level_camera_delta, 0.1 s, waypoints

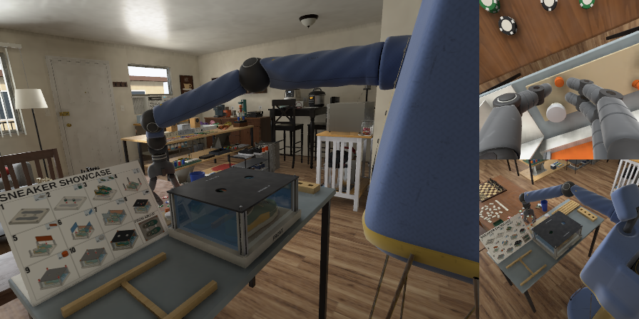R -340 413 1056, 3 100 2, 88 -3 47, 25, tips 0 -25 177, 15 23 178, -15 23 178. Base. Camera 476, -1 23 97, 100 4 0

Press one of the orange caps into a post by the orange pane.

R497527500500500500501t500501500i500500500m500499500 B500500500
